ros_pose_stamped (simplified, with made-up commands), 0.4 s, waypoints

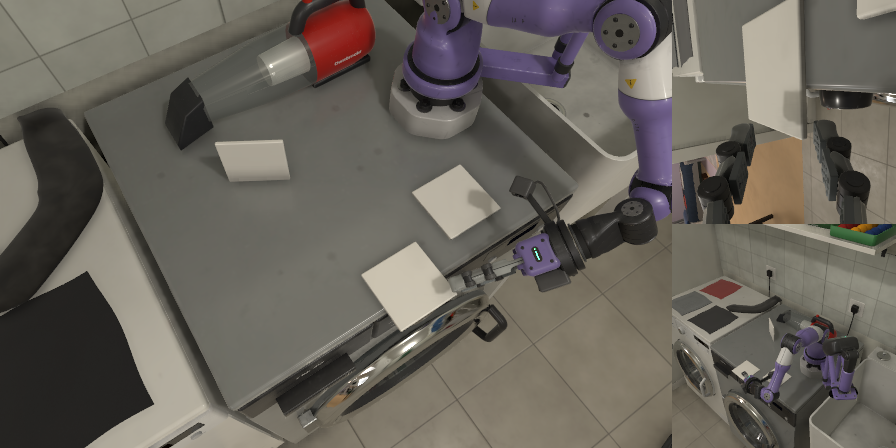R 322 78 26, 34 -79 -51, -39 38 -84, 38. Camera 573 -28 615, -45 -12 -88, -22 98 -2
pose: {position: {x: 0.3219, y: 0.0779, z: 0.0258}, orientation: {x: -0.263, y: 0.829, z: -0.491, w: 0.047}}
gripper: {position: 0.0380}

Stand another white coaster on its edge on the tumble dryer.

pose: {position: {x: 0.3346, y: 0.0508, z: 0.0079}, orientation: {x: -0.262, y: 0.831, z: -0.488, w: 0.048}}
